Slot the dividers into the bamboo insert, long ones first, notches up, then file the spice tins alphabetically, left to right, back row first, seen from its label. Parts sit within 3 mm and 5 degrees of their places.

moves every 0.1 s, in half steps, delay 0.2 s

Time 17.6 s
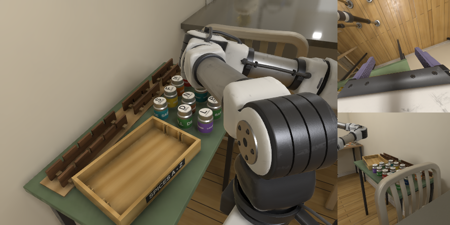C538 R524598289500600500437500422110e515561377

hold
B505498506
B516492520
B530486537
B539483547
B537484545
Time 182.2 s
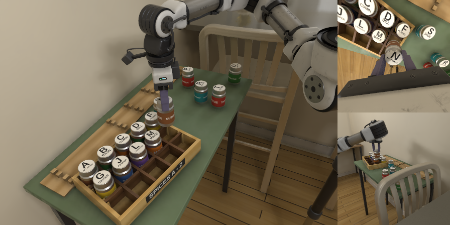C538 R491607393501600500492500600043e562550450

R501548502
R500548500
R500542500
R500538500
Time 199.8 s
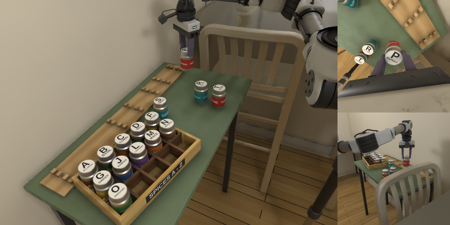C538 R509605472500600501453499588043e598561456

R468498395498510501500
R467500393498512501500
R467500393498512501500
R469500392500510500500
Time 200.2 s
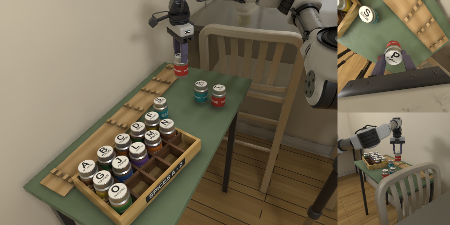C538 R503602450500600501460499592043e593557455

R469500392500510500500
R469500392498510501500e439490493
R469500392498510501500
R467500393498510501500
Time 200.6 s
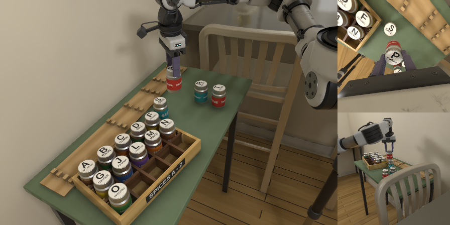C538 R497602427500600502468499595043e583553454

R467500393498510501500
R469500392500510500500
R469500392500510500500
R469498392498512501500e415500468
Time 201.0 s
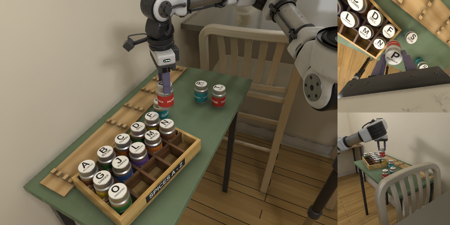C538 R490602405500600501475499597043e568549451

R469498392498512501500e410518469
R467500393498510501500e411510459
R469500392500510500500
R470500394500510500500
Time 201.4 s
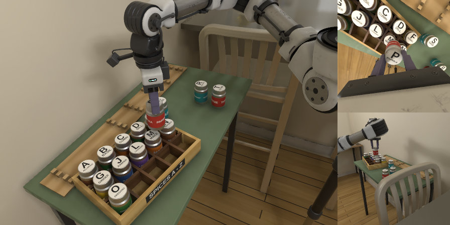C538 R484602382500600501483499599043e550549444

R471500400498508501500e427494442
R473504411498506501500e426524449
R478510427e439532458
R484514444
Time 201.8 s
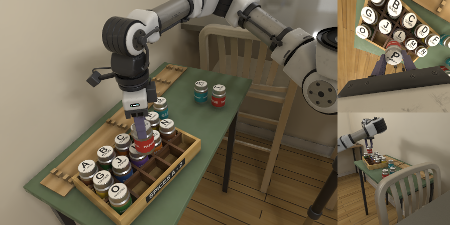C538 R478602360500600501490499599043e533547432

R491514466
R497512483
R499508494
hold
